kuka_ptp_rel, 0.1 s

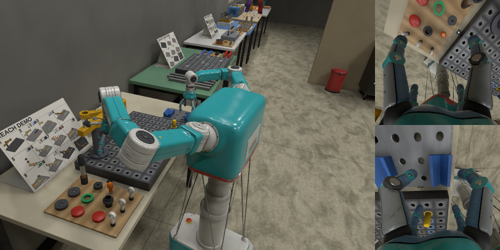R joints 57 81 -53 118 -90 87 87, 398 -353 71, 0 1 -100, -81 59 1, 95, tips 0 -54 123, 55 0 123, 0 54 123, -54 0 123. L joints 105 107 -83 121 -66 96 37, 331 419 241, 1 0 -100, 100 0 1, 126, tips 0 73 123, 73 0 123, 0 -73 123, -73 0 123. Torso joints 379. Base. Camera -312 1070 868, 39 -77 -50, -87 -48 7

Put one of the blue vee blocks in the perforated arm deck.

R: PTP_REL {A1 -0.73, A2 0.77, A3 0.06, A4 -0.32, A5 0.00, A6 -0.63, A7 -1.12}
R: GRIP(95.9)
